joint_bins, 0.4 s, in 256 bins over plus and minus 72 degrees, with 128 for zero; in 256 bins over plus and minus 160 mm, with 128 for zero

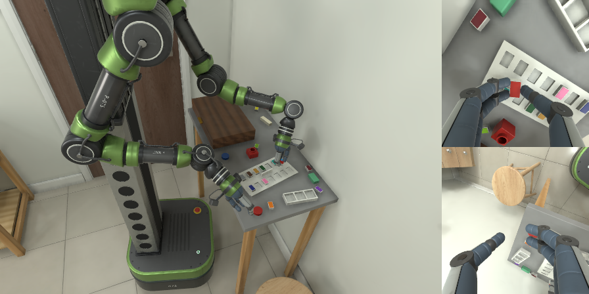R joints -2 -41 122 -66 -44 -83, 333 -308 914, 47 -17 -87, -50 76 -42, 34, tips 0 -26 145, 12 25 146, -12 25 146. L joints -23 23 63 37 -93 73, 531 -41 859, 7 -1 -100, -61 -79 -4, 15, tips 0 16 145, 12 -16 146, -12 -15 147. Torso joints 738. Base. Camera 192 -831 1700, 7 73 -68, 100 -8 2

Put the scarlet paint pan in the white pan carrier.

128 128 128 128 128 128 69 128 128 128 128 128 128 128 128 128 121 136 114 120 119 102 0 128 128 128 128 128 128 128 128 128 128 128 128 128
